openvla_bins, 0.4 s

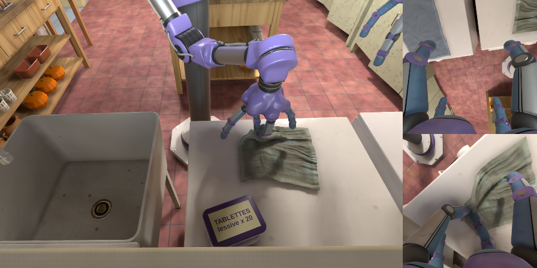R 187 -13 739, 4 64 77, 15 76 -63, 1, tips 0 -10 178, 116 0 177, 1 11 178, -115 0 177. L 571 -257 639, 19 65 74, -82 52 -25, 195, tips 0 110 179, 110 0 179, 0 -110 179, -110 0 179. Camera 643, -4 -63 -77

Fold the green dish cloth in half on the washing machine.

122 135 101 130 159 166 0 128 128 128 128 128 128 128 128 128 128 128 128 128 128 128 128 128 128 255 128 128 128 128 128 128 128 128 128 128 128 128
